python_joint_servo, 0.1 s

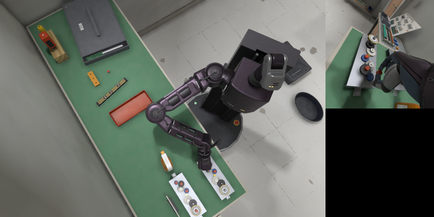R joints 84 36 -106 128 38 -62 71, 413 -3 937, 0 0 -100, 81 58 0, 3, tips 15 27 90, 16 49 92, 6 37 56, -8 34 50, -18 34 45. Torso joints 704. Base. Camera 545 -176 2234, -22 -12 -97, -45 89 0
arm.servo_j([1.459, 0.633, -1.846, 2.237, 0.665, -1.083, 1.241])
arm.gripper.move(0.003)
arm.move_thumb(0.015, 0.027, 0.090)
arm.move_index(0.016, 0.049, 0.092)
arm.move_middle(0.006, 0.037, 0.056)
arm.move_ring(-0.008, 0.034, 0.050)
arm.move_little(-0.018, 0.034, 0.045)
torso.move(0.704)
base.move(0.000, 0.000, 0.000)

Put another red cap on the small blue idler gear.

arm.servo_j([1.450, 0.630, -1.849, 2.231, 0.653, -1.081, 1.242])
arm.gripper.move(0.000)
arm.move_thumb(0.015, 0.031, 0.089)
arm.move_index(0.016, 0.045, 0.090)
arm.move_ring(-0.008, 0.035, 0.050)
